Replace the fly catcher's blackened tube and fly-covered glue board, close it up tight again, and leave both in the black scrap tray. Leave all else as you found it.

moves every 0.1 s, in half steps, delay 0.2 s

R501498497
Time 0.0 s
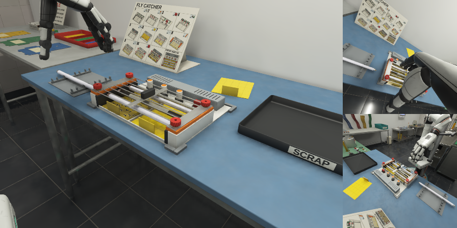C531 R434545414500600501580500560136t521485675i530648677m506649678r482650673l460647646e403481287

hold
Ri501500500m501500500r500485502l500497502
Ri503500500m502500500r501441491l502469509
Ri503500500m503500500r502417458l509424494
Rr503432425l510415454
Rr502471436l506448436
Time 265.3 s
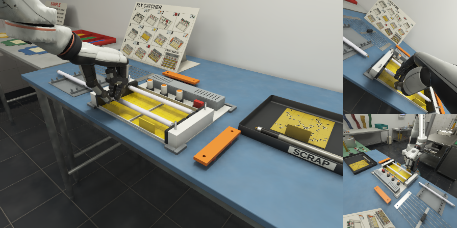C531 R456575409511598514560482578006t522551676i534579678m509578678r485561579l469559572e435464284

R447460561r500498505l502495506
R438488573498502501500i500501500r500498507l501498506
R434500580r500499507l501500505
R436498579500500500500r500498505
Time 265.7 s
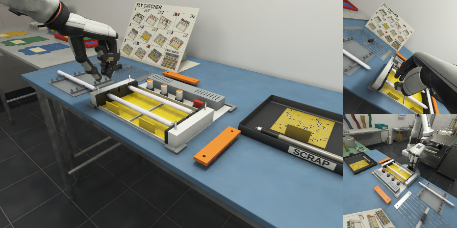C531 R447563419511599513561483577010t522551676i534582678m509582678r486559587l470555579e434465286

R435498577501502502500r500500503l501500502
R435498577501502502500r500500501
R433498578501500502500l500500501
R433498578501500502500
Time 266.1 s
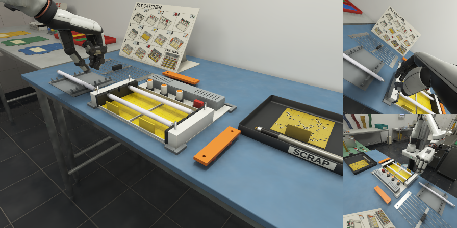C531 R432563437511599511563485576010t522551676i534582678m509583678r486557593l470556584e429471303

R434498580
R436502579503502501500
R439514572
R442530569501500502500
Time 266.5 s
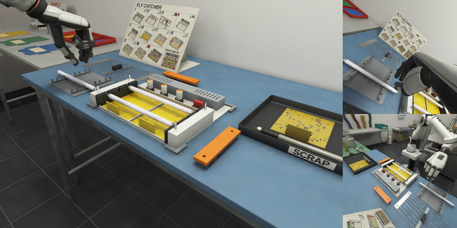C531 R417563455510599510564486576010t522551676i534582678m509583678r486557594l469556585e421483320

R460546547
R480554525504500503500
R491542509
R498524501
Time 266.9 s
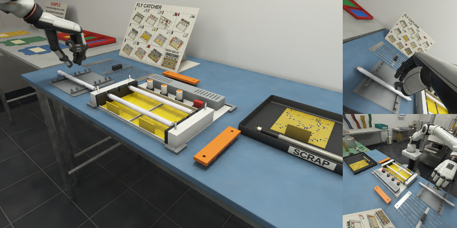C531 R407572467510599509565487575010t522551676i534582678m509583678r486557594l469556585e414502334

R501508497
hold
hold
hold
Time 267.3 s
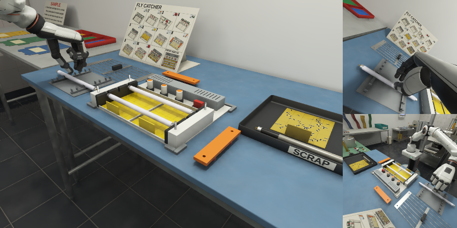C531 R406577468509599510565487575010t522551676i534582678m509583678r486557594l469556585e414504335

hold
R498512501t500493500i500506500m500506500
R495526503t500491500i500509500m500509500
R492534502501500497500
R496530500
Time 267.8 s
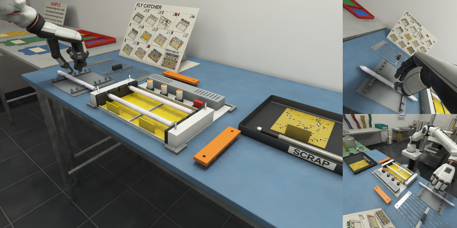C531 R406578469509599510565486575013t522549676i534584678m509584678r486557594l469556585e414504336

R499526498
R501520497
R501510497
hold
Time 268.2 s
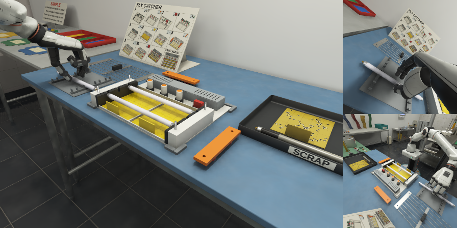C531 R405585469510599510564486575028t522542676i534591678m509591678r486557594l469556585e412507337

hold
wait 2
R499500498
R499502498
R501506497
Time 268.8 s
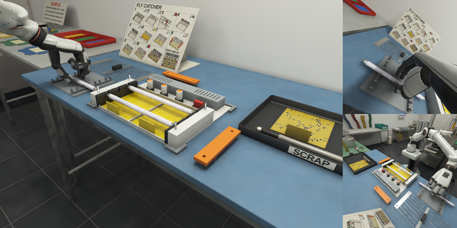C531 R405587469510599511564485575028t522542676i534591678m509591678r486557594l469556585e412508337

R501506497
R501508497
R501498497
Rt500499501
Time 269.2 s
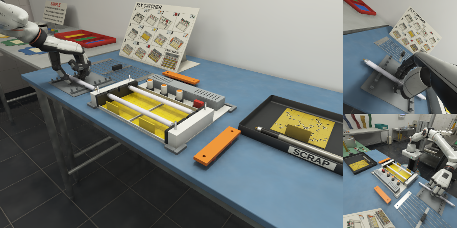C531 R405588470510599511564485575028t521542676i534591678m509591678r486557594l469556585e412508338

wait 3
Rt500498500
Rt500502500i500499500m500497500
R501498497501500502500t500505500i500496500m500495500
Rm500495500
R503498496t500505500i500496500m500495500
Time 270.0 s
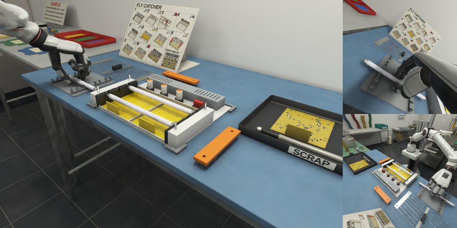C531 R405588470510599511564486575028t522542677i534591678m509591678r486557594l469556585e412508338

Rt500505500i500496500m500495500
Rt500505500i500496500m500494500
Rt499500500i500496501m500494500
Ri500496500m499500499
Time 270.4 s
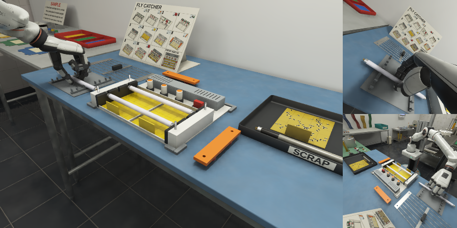C531 R405588469509599511565486575016t522548677i534586678m509584678r486557594l469556585e413508337

Ri500494500
Ri500493499
Rt501516495i499493497m500491497r500500499l501500499
Rt503532488i497487494m499484494r500500496l501500496
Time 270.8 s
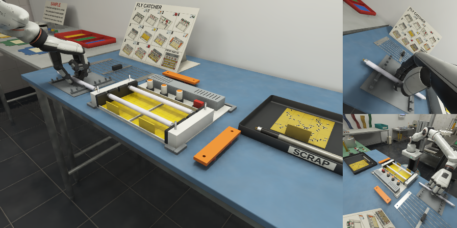C531 R405588469509599511565486575014t521547677i534582679m509583678r486557594l469556585e413508337

Rt505545480i495480491m499479490
Rt505543481r500500496l501501496
Rr500500496l501501496
R499496498r500501496
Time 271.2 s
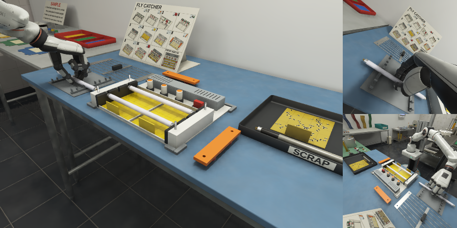C531 R405588469509599511565486575009t521550676i534580678m509580677r486557590l470556581e413508337

Rr500501496l500501497
R501496497r500501496l500501497
hold
Rr499501496l500501497
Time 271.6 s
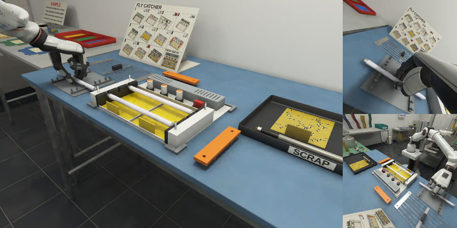C531 R405588469509599511565486575009t522550676i534580678m510581677r486558585l470557577e413508337

hold
R500490496
R500476496r500502499l500501499
R499452498
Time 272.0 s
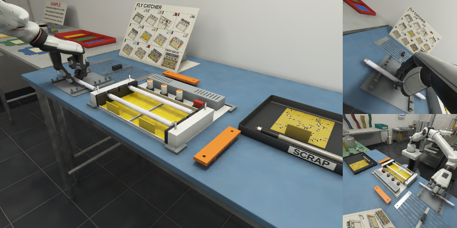C531 R405588469509599511565486575009t522550676i534580678m510581677r486559581l469559573e413508337

R500422500
R507404492
R523404480
R545424466
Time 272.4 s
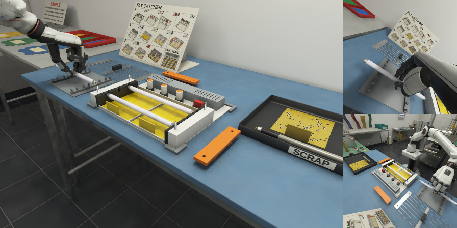C531 R405578469509599511565486575009t522550676i534580678m510581677r486560580l469560572e413505336

R568460449
R583486436502500499500
R588496431
R588496431
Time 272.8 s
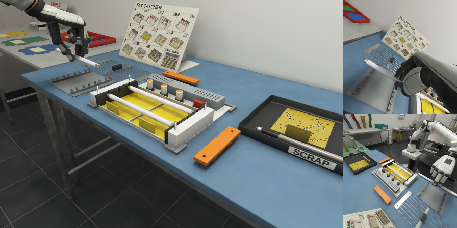C531 R414563463509599511564485575009t522550676i534580678m510581677r486560580l469560572e418492328

R588498431499502498500
R586498432501500497500t505541482m497479489r499501499
R589498433
R590496432
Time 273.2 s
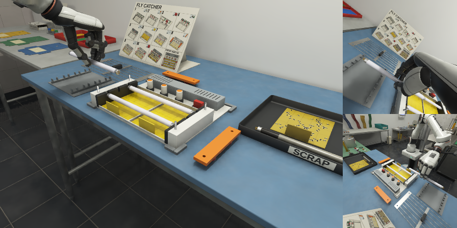C531 R433563448510599513564484575009t522550676i534580678m510581677r486560580l469560572e427478313

R589496430501502497500
R588498431
R589498433
R589498433499500498500
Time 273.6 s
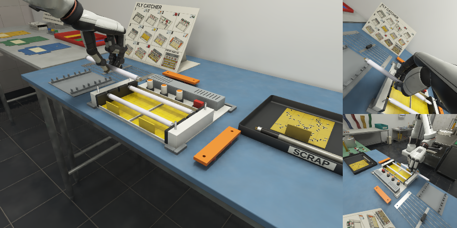C531 R453563434511598515564482575009t522550676i533581678m508580677r485561579l469560572e434469299

R589498433501500497500
R582508437
R567532447501502497500
R544552464
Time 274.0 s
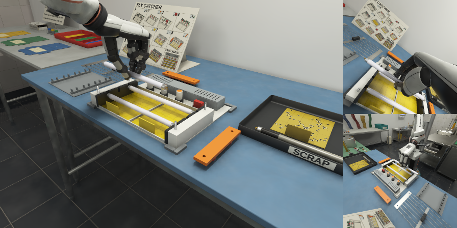C531 R472563420512598516563480575009t522550676i533581678m508580677r485561579l469560572e439465287

R520556482
R504546495
R499536498
R499520498
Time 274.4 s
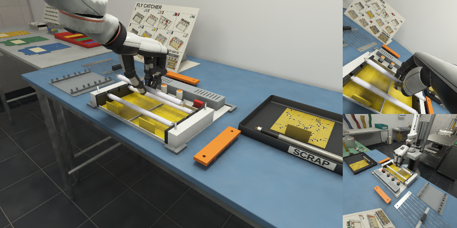C531 R483572412513598516563480575009t522550676i533581678m508580677r485561579l469560572e441465286

R501508497
hold
hold
hold
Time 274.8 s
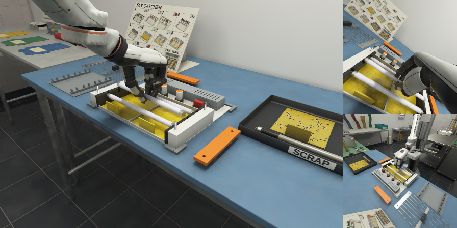C531 R483578412513598516564480574009t522550676i533581678m508580677r485561579l469560572e441466289

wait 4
R502498499502498499500
R503500501502494499500
R504504500502492499500
R504508498
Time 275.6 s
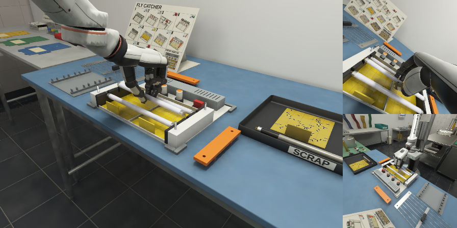C531 R483578412514598516563479575009t522550676i533581678m508580677r485561579l469560572e441466289

R501510497
R499510498
R499510498
R501508497
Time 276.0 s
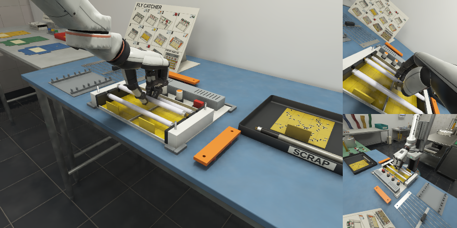C531 R483580412513598517560478577009t522550676i533581678m508580677r485561579l469560572e442466289

R501508497
R501508497
R501510497
R501510497
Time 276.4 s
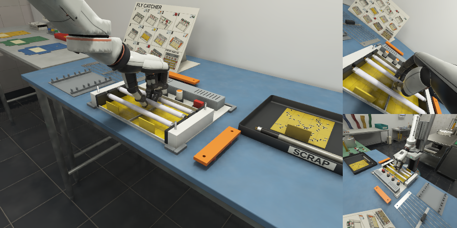C531 R483582412513598517560478577009t522550676i533581678m508580677r485561579l469560572e442466291

R501508497
R499506498
R499508498
R501498497
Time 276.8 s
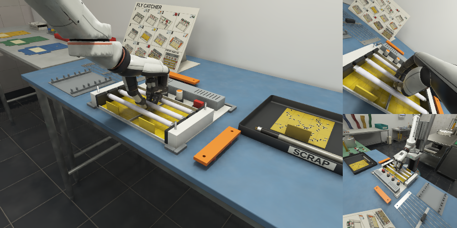C531 R483584412514598517560478577009t522550676i533581678m508580677r485561579l469560572e442467292

R501498497
hold
hold
hold
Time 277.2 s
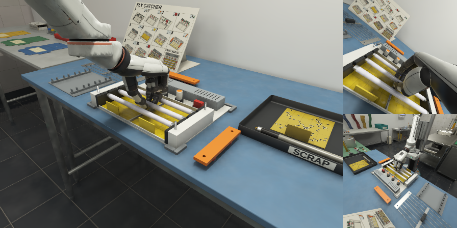C531 R483584412513598517560478577009t522550676i533581678m508580677r485561579l469560572e442467292

Rt504541482m499479489
hold
R501500497
R501502497
R501506497
R499508498
R499512498
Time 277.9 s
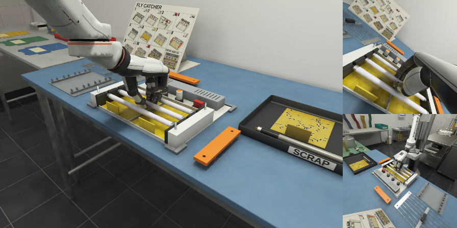C531 R483584412514598517560478577009t522550676i533581678m509580677r485561579l469560572e442467292

R501516497
R501518497
R501522497
R501526497t505542481m498481490
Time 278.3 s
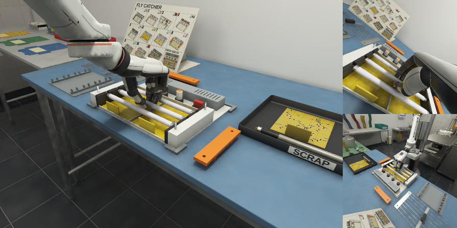C531 R483584412514597518560478576009t522550676i533581678m509580677r485561579l469560572e442467292

R501530497
R501532497
R502500499500500500500
R502500499498500501500
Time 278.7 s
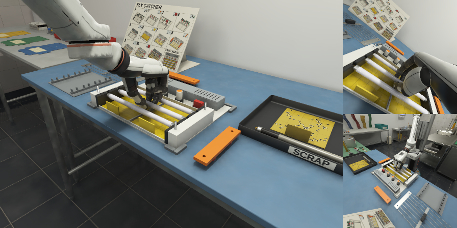C531 R483585413514597518560477576009t522550676i533581678m508580677r485561579l469560572e442467293

hold
hold
hold
hold
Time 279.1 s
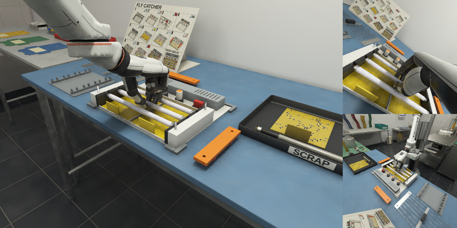C531 R483584412513597518560478577009t522550676i533581678m508580677r485561579l469560572e442467292

R502498499
R502494499
R502494499
R502494499500500500500
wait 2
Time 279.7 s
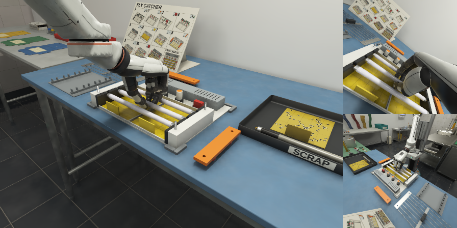C531 R483584412513598517560478577009t522550676i533581678m508580677r485561579l469560572e442467292

R502498499500500500500t503532487i497484494m500485493
R502502499t501511497i499495498m500495498
Rt500499500i500501500m500501500
Rt500499500
R501498497t500499500i500502500m500502500
R501494497t500499500i500502500m500502500
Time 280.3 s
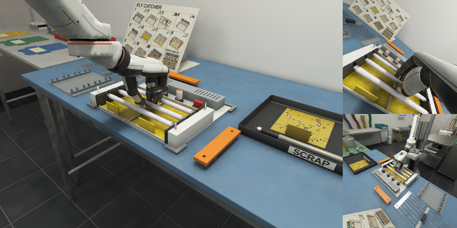C531 R483584412513598517560478577012t522548677i533582678m508581677r485561579l469560572e442467292

R501480497i500502500m500502500
R501462497t500499499
R501442497m499500500
R501434497t500500499i500501500m500501500r500498503l500499502
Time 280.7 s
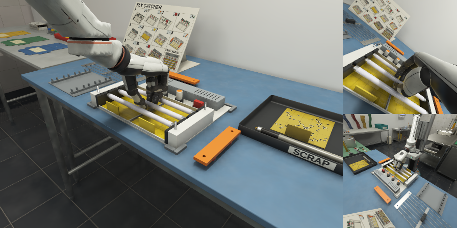C531 R483583412513598517560478577016t521546677i533584678m508583677r485561579l469560572e442466291

R501430497t500501501r501495505l500497507
R499434498498500501500t500501501m501501501r501498509l500498505
R499452498m501501501r501499505l501498507
R500470500r500500503l501500504
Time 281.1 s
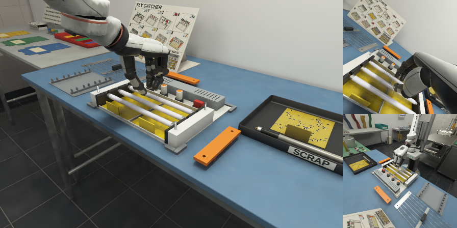C531 R483569412514598518560478577017t522546676i533585678m508584677r486558582l468558575e440464284

R502488499r500500503
R501494497l501500502
Rr500500503
R501498497r499500503
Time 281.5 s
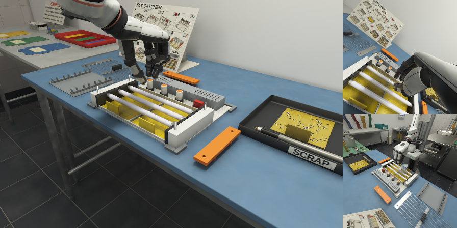C531 R483562412513598517560479577017t522547677i533585678m509585678r486557589l469557582e440464281

Rr499500503l500499501
Rl500499501
Rr500500501
R502500499l501500501
hold
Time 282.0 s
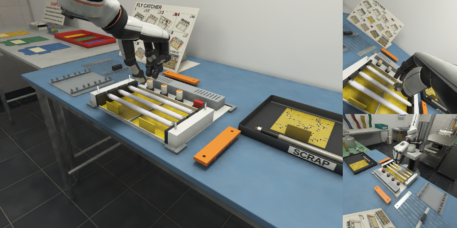C531 R483562412513598517560479577017t522547677i533585678m509585678r486557594l469556584e440464281

hold
hold
B501503500
B505511500
B510522499
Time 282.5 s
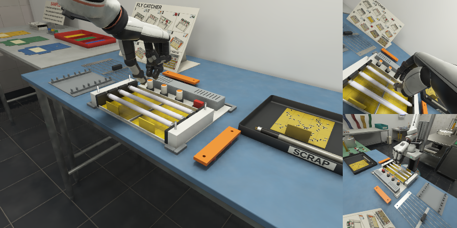C531 R483562413513598517560479577017t522547677i533585678m509585678r486557594l470556585e440464281

B515533499
B519542499
B522549499
B525555499
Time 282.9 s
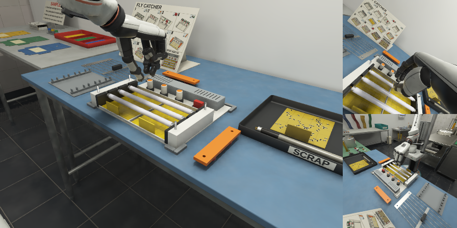C531 R480562421513598517561479577017t522547677i533585678m509585678r486557594l470556585e436464290

B526558499
B526557499
B524554499
B522549499
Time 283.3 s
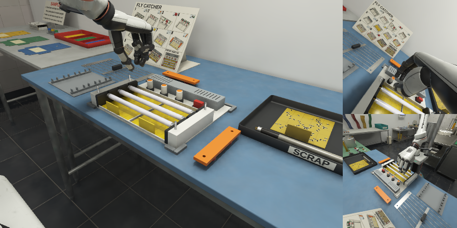C531 R469562444513598517561479576017t522547677i533585678m509585678r486557594l470556585e425464313

B520543499
B516534499
B510523499
B505512500
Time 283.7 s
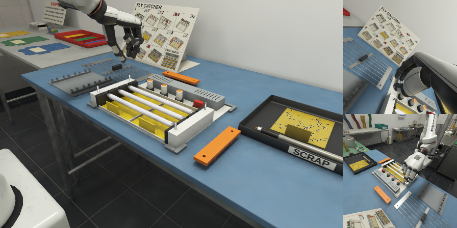C531 R459562466513598516561479576017t522547677i533585678m509585678r486557594l470556585e415464334

hold
hold
hold
hold
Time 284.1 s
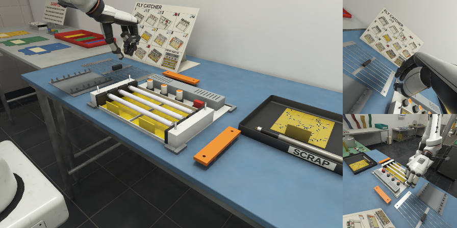C531 R456562472513598516561479576017t522547677i533585678m509585678r486557594l470556585e412464341

R507498487500506500500t500497500i500503500m500504500
R519498471500512500500t500492500i500509500m500509500
R533498448498520501500t500487500i500514500m500514500
R545498429497528504500t500486500i500514500m500514500
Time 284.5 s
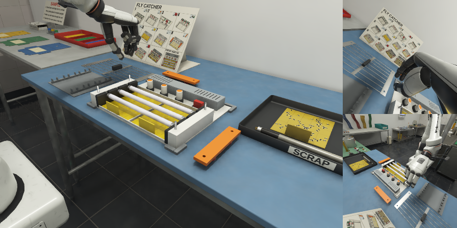C531 R457562471514598516562479575018t522546677i533586678m509586678r486557594l470556585e412464340

R554498420497534504500
R557500416496536502500
R556500414496536502500
R557498414495538503500
